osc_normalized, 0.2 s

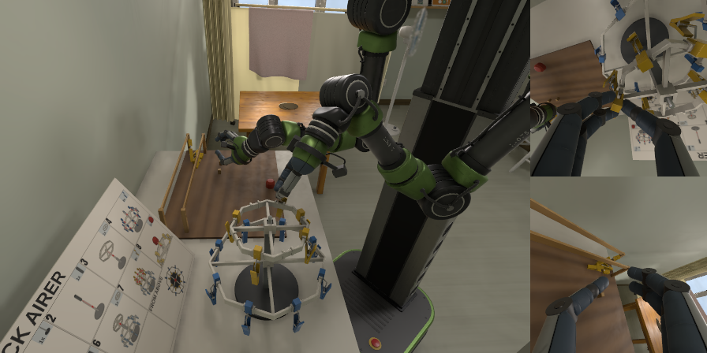R 414 -503 153, 10 -96 -26, -47 -28 84, 26, tips 0 -22 146, 12 21 146, -12 21 147. L 506 -96 260, 22 -34 -91, 85 53 0, 2, tips 0 10 145, 12 -12 147, -12 -6 146. Base. Camera 869 262 662, -53 -61 -58, -77 64 3

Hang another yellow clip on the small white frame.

[-0.004, -0.086, -0.011, 0.185, -0.233, -0.234, 0.58, 0.000, 0.000, 0.000, 0.000, 0.000, 0.000, 0.000, 0.000, 0.000, 0.000, 0.000, 0.000, 0.000, 0.000, 0.000, 1.00, 0.000, 0.000, 0.000, 0.000, 0.000, 0.000, 0.000, 0.000, 0.000, 0.000, 0.000, 0.000]
